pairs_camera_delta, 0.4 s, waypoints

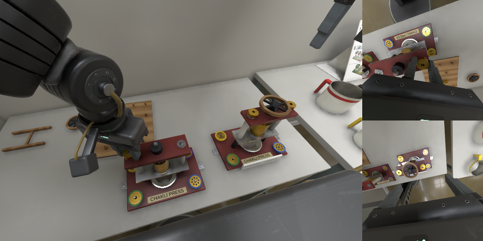R 339 -174 305, 0 63 78, 97 -19 15, 110. L -125 77 346, 0 63 78, -97 -20 16, 29. Base. Camera 537, 0 -63 -78

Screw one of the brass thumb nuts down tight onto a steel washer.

R: position x=-1 y=-1 z=+1 | L: position x=+0 y=-1 z=-1 rotation rx=+0.0 ry=+0.1 rz=+0.1 grip=+15 | base forward=+0 left=+0 turn_left=+0.0
